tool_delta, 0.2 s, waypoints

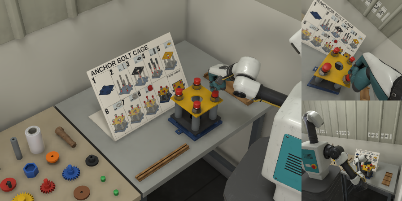R 214 1038 1249, -14 98 14, -53 -19 83, 0, tips 21 44 80, 18 46 124, 6 44 75, -10 40 66, -22 38 59. Base. Camera 1237, -1 66 75, 100 2 0

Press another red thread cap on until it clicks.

R545494503501499500500t500500500i500502501m500500501r500500500l500500500 B500501500
